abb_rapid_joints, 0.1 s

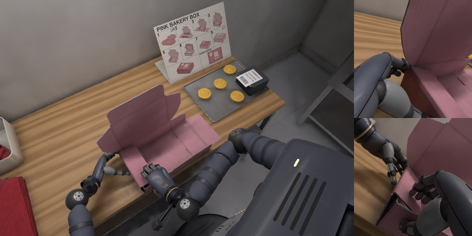R joints 49 7 -102 113 -20 -99 95, 407 106 873, 47 13 -87, 87 11 49, 49, tips 15 15 125, 21 79 126, 4 79 126, -13 77 122, -27 78 110. L joints 14 33 -16 86 96 -51 -2, 539 156 861, -12 -86 -49, -98 18 -7, 95, tips 15 8 124, 21 -101 126, 4 -102 125, -13 -103 122, -28 -101 104. Torso joints 712. Base. Camera 132 153 1728, 45 -29 -84, -54 -84 0
T_ROB_R: MoveAbsJ [48.6,6.6,-101.6,112.6,-20.3,-99.1,95.2], vmax, fine, tool0;
T_ROB_R: g_MoveTo 49.1;
T_ROB_R: Set_thumb [15.1,15.0,124.5];
T_ROB_R: Set_index [20.9,79.1,125.6];
T_ROB_R: Set_middle [4.1,79.2,125.7];
T_ROB_R: Set_ring [-12.8,76.9,122.0];
T_ROB_R: Set_little [-27.4,78.0,109.9];
T_ROB_L: MoveAbsJ [13.9,32.6,-16.0,86.1,96.3,-51.1,-1.8], vmax, fine, tool0;
T_ROB_L: g_MoveTo 95.0;
T_ROB_L: Set_thumb [14.8,8.5,124.1];
T_ROB_L: Set_index [21.2,-101.0,125.8];
T_ROB_L: Set_middle [3.9,-102.0,125.0];
T_ROB_L: Set_ring [-12.9,-102.5,121.6];
T_ROB_L: Set_little [-28.3,-101.1,104.0];
Set_torso [712.1];
Set_base [0.0,0.0,0.0];

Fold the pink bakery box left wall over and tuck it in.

T_ROB_R: MoveAbsJ [48.4,10.4,-99.5,114.3,-17.7,-93.3,97.3], vmax, fine, tool0;
T_ROB_R: g_MoveTo 59.5;
T_ROB_R: Set_thumb [14.6,8.6,124.5];
T_ROB_R: Set_index [21.6,84.9,125.6];
T_ROB_R: Set_middle [4.2,81.3,125.7];
T_ROB_R: Set_ring [-12.8,81.9,122.0];
T_ROB_R: Set_little [-27.5,84.2,109.4];
T_ROB_L: MoveAbsJ [14.0,32.3,-16.2,85.8,96.2,-51.2,-2.1], vmax, fine, tool0;
T_ROB_L: g_MoveTo 93.4;
T_ROB_L: Set_thumb [14.9,8.3,123.9];
T_ROB_L: Set_index [21.3,-98.0,126.8];
T_ROB_L: Set_middle [4.0,-102.2,125.0];
T_ROB_L: Set_ring [-12.8,-102.7,121.5];
T_ROB_L: Set_little [-28.4,-101.2,104.0];
Set_base [-0.2,0.0,0.0];
